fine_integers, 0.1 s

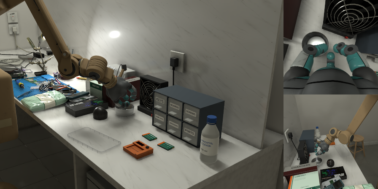R 550 -435 834, 69 3 -72, -11 -98 -14, 17, tips 0 -19 118, 16 9 117, -16 9 117. Camera -198 -1460 1279, 59 74 -32, 78 -62 1
55048,-43469,83393,-28256,2356,-11295,1655,0,-1906,11788,1600,924,11704,-1600,924,11705

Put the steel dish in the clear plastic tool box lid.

55043,-43467,83399,-28256,2357,-11295,2311,0,-2248,11986,1882,1140,11968,-1882,1140,11969
